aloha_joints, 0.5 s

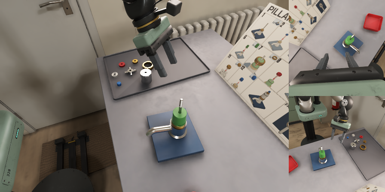R joints 8 39 32 81 -50 63 -91, 680 49 219, 28 -34 -90, -77 -64 0, 55. Torso joints 482. Base. Camera 527 -292 530, 13 63 -76, 95 -31 -9
[0.144, 0.675, 0.561, 1.407, -0.867, 1.108, -1.594, 0.50, 0.482, 0.000, 0.000, 0.000]

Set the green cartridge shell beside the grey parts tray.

[0.314, 0.614, 0.549, 1.464, -0.828, 1.027, -1.743, 0.50, 0.482, 0.000, 0.000, 0.000]
